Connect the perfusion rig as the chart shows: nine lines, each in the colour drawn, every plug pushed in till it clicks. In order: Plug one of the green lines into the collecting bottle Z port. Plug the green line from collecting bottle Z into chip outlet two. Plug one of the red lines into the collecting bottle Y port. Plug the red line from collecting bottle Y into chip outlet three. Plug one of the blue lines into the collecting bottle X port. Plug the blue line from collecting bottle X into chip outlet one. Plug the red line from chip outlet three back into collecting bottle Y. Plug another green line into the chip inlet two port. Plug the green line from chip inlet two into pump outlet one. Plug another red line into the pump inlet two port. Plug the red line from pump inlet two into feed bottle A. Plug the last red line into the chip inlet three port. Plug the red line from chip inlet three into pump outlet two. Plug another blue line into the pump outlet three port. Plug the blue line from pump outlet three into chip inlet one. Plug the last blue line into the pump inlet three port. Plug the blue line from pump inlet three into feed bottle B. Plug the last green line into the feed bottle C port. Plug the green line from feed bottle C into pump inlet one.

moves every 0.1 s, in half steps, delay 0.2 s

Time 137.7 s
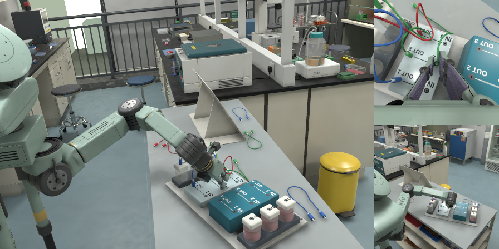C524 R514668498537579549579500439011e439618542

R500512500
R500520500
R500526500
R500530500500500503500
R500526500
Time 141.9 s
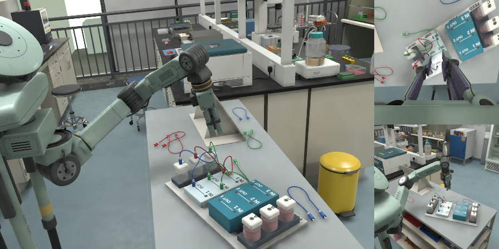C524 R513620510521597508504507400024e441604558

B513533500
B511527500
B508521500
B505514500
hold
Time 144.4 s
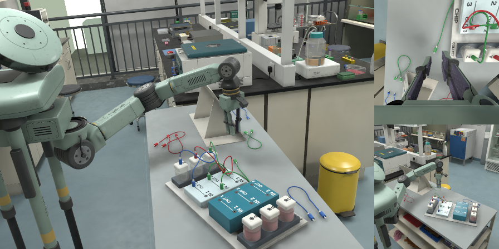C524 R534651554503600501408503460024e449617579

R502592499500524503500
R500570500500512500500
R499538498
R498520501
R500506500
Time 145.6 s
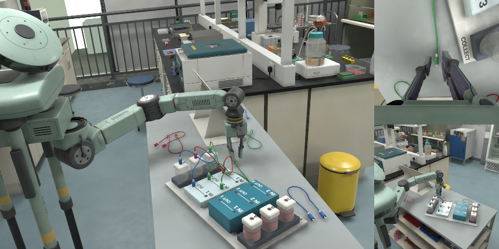C524 R534676554500600500401500485024e449628583

R502530499498500501500
R502526499
R500516500
R499508498
hold
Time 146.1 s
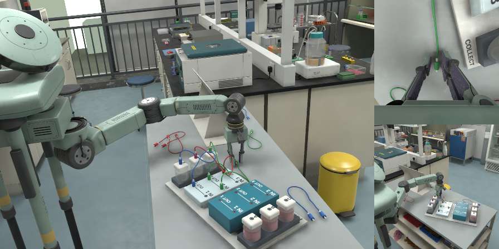C524 R534682554500600500401499485024e450631583

R500502500
R500500500500500500485
hold
hold
hold
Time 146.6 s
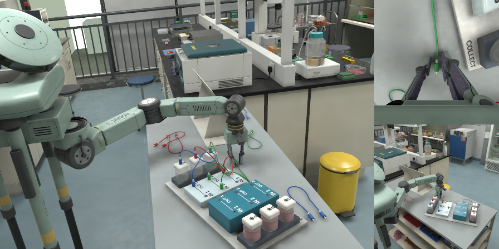C524 R534683554500600500401500485017e450631583

hold
hold
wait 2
R501496502
R501486502
R500464500502496499500
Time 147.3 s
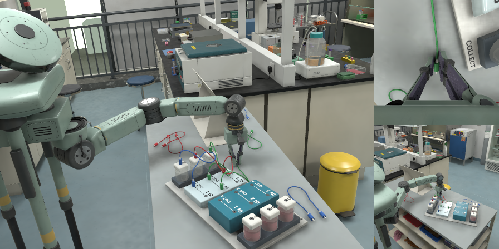C524 R534682554500600500401500485011e450631583

R500438500502492496500
R500408500501482489500
R500386500500470482500
R498374491499462480500
R492376478496458483500
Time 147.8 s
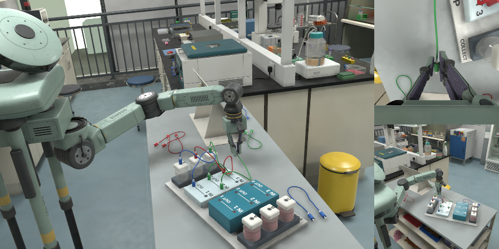C524 R534660554510600501406509469011e447621584

R488380461493452482500
R482390445491450484500
R476408423489450483500
R471432404486452480500
R469452387483450477500e492470488
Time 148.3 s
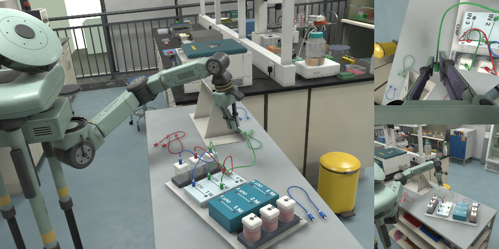C524 R530633542523597501427518434011e442606581

R469466377481450477500e510488484
R469472371479452476500e522496476
R468476373478454477500e531502468
R469484377476456475500e537504460
R471498380477458470500e534502460
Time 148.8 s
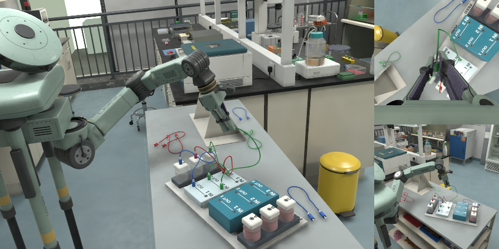C524 R521623506546589501472515405011e445601576

R476532397482462463500e538520465
R476564404486468456500e540524466
R481586416488474452500e536518462
R483596425490478451500
R485598442492484462500
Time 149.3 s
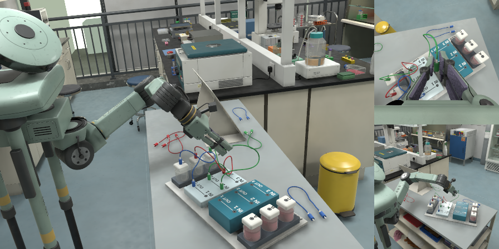C524 R516634482572569507504506400011e455605566

R490590464495490475500
R496574483495494488500
R498554494
R498534501500500500500
R500516500
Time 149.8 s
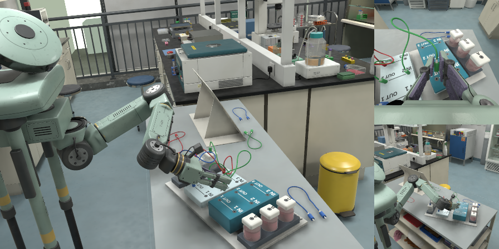C524 R513655473584553511514500401011e462611556

hold
hold
hold
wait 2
R494512500499500498500
R492520499500500497500
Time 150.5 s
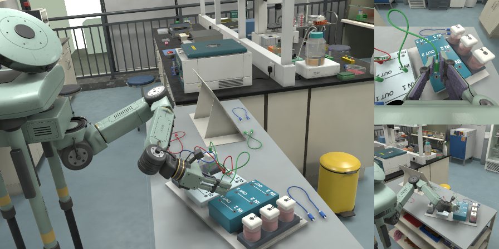C524 R513657473584553511513500401011e463612556

R494520500
R499512498
R497510500
R494510500
R492506499
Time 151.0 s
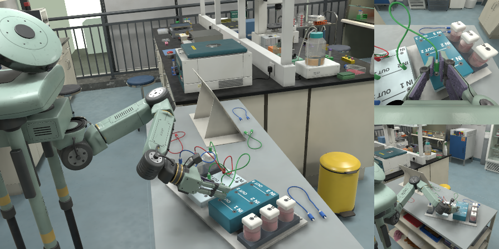C524 R512661473585552511513500401011e464613555

R489504499500500503500
R486502499499500508500
R483502499499500517500
R489502499498502528500
R493502501496502535500
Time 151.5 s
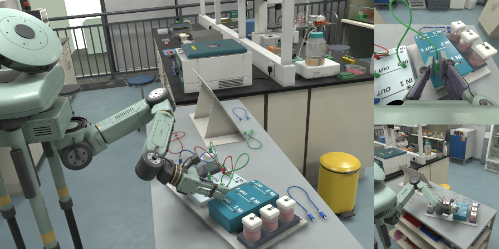C524 R510661472584554511513500401012e464614555

R497502500494500539500
R500502500496500538500
R500502500498500525500
hold
hold
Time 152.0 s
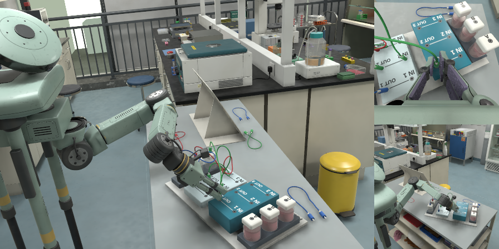C524 R510660472563577508513500401011e463616557

hold
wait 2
R500502500498500501494
R500502500498500501494
R500502500501500502494
hold
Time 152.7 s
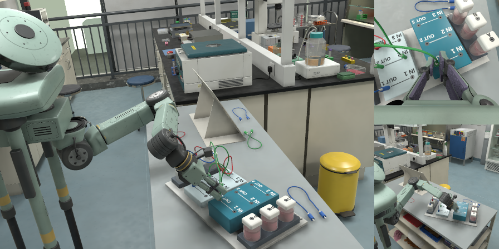C524 R509660472563578508513499401011e463616558

R500504500
R501512502
R501520502
R503528503
R504530502
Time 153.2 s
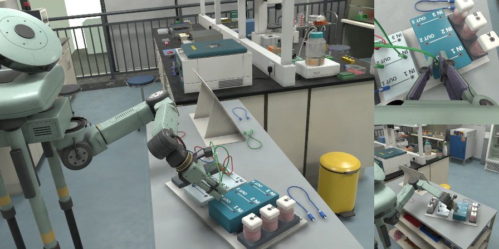C524 R509661472563577508513500401011e464616557

R504524502
hold
hold
R501512502
R501504502500500503513
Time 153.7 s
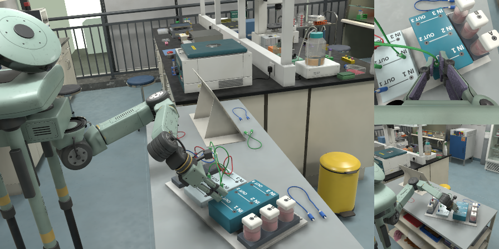C524 R510662472563577508513500401011e464617558

R501502502
hold
hold
hold
hold
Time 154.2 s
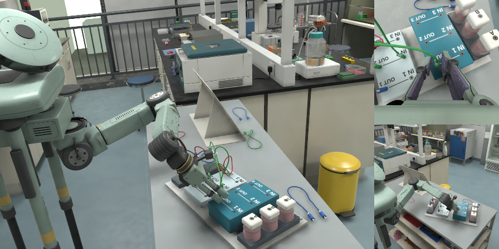C524 R510662473562578508513500401024e464617558

hold
R497496500
R492490499
R479472497
R465450496
R451426492
R442408494
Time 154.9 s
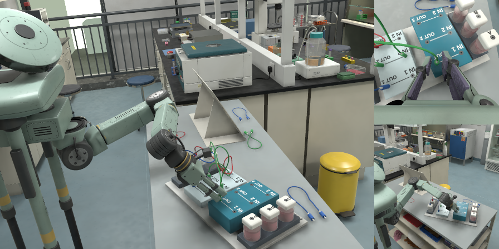C524 R505657472563578508513499401024e463614557

R440398501498498504500
R445396515497496508500
R457400539492494512500
R467406563489490515500
R470432586487486516500e449484570
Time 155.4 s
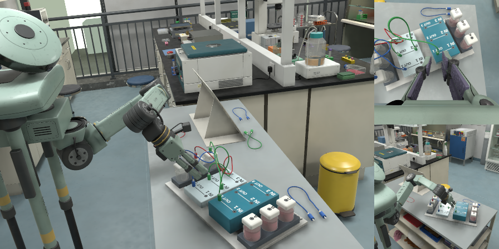C524 R492633474560580507515498401024e457602559

R469456603486486517500e438494584
R467478615487484516500e418498598
R465494622487482516500e407506600
R463500626487482516500e393510599
R464500625489482515500e385510587
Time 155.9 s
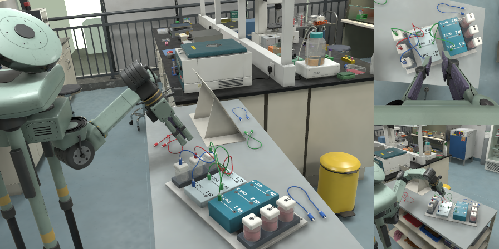C524 R483620499547588503528488405024e438601582

R464502625489482515500e383516576
R465502622489482515500e377512562
R464500625490482516500e374508549
R464500625490480516500e381508536
R463502623492480515500e382502522
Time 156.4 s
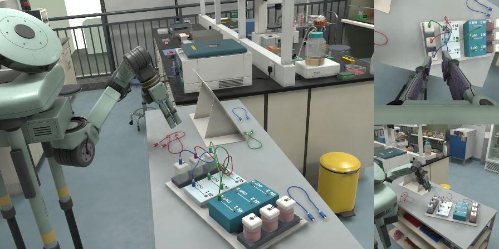C524 R473620532536593499544483412024e406605601

R463502626492480515500e394504514
R463500623492482515500e405498502
R464504625493482516500e418498499
R465514616495482515500e427490491
R469530608496482514500e438496492
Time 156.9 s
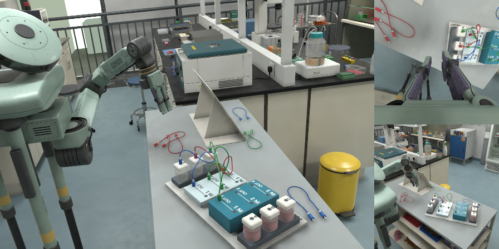C524 R463620569521598495563483424024e379606605

R471558596499484514500e456518501
R475582585500486516500e460518500
R477598580502488514500e461514497
R477598578503490513500e470522502
R475600576502488514500
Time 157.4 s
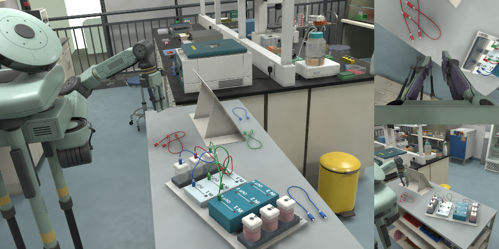C524 R456634592510599494574489433024e366609604

R478600573500488513500
R480604567502490512500e487532506
R483602557503492510500e489510499
R489590536e492508499
R495570512501498502500
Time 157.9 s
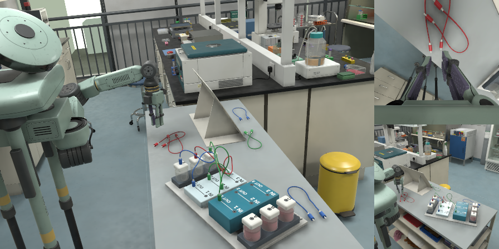C524 R449662611499600495581498441024e362617605

R498546501
R500522500
R500508500
hold
hold
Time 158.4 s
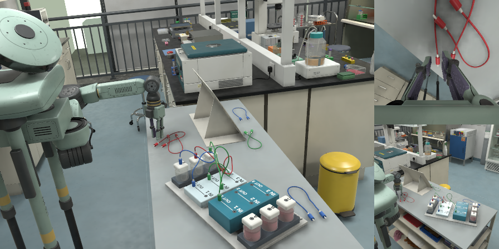C524 R448675614497600495582500442024e361620606

hold
hold
R500508497504496499500
R500518494507494496500
R500528494507494496500
R500532494505496496500
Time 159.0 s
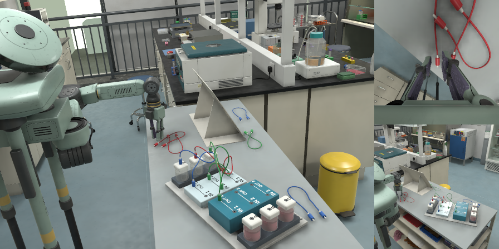C524 R448678613498600499583501444024e360620606

R500528497
R500518500
R500508500
hold
hold
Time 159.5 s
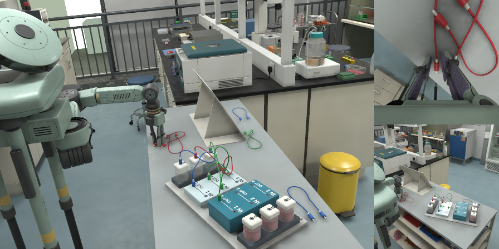C524 R448683613500600500584500445024e358623606

R500500500500500500485
hold
hold
hold
hold
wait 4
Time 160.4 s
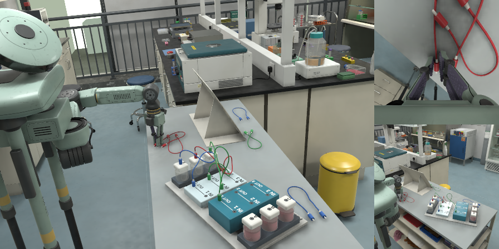C524 R448683613500600500584500445011e358623606

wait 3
R499502498
hold
hold
R501496502
R501486504
R505462512
R508438519
R513410528
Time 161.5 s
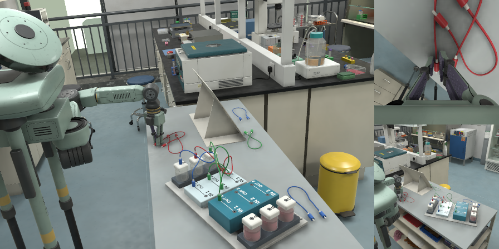C524 R449679614500600500584500445011e359621606

R516392534
R517380538
R518376537500500497500
R519374531502502493500
R519372523505504488500e523466491
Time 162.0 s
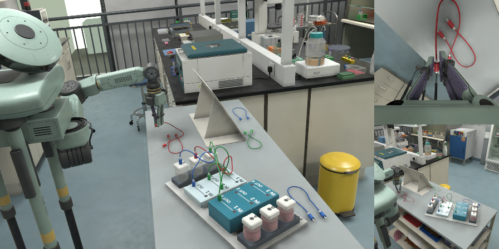C524 R452654622500600500584500445011e366609604

R521374509509508477500e510486497
R521372497513514466500e493492495
R520374486516516460500e477490491
R522374479519516455500e476498494
R525376476521516453500e478502495
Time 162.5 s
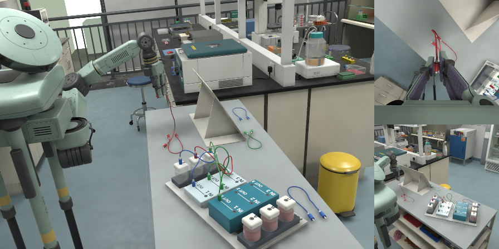C524 R458616624525597507576485437011e367603602

R523380478522516455500e485502497
R517398480520514462500e494508502
R514422486515510471500e500508503
R511450491510506481500
R506476495505502490500
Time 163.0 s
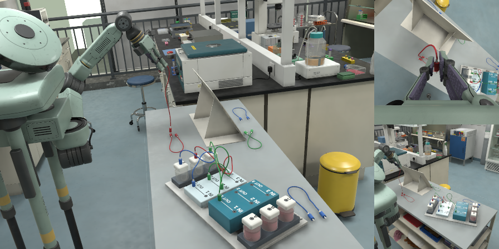C524 R463588618559579517559473424011e364603601

hold
R501498502
hold
hold
hold
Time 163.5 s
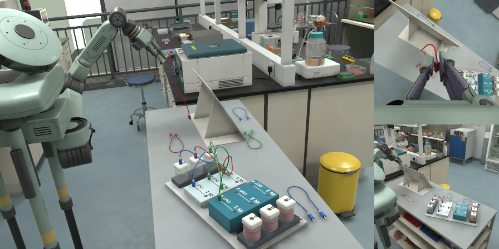C524 R464584618562576519557472423011e364603601

hold
hold
hold
hold
hold
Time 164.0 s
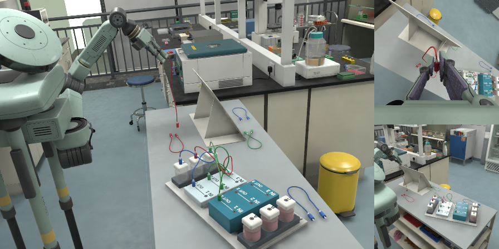C524 R464584618562576519557472423011e364603601

hold
hold
hold
hold
hold
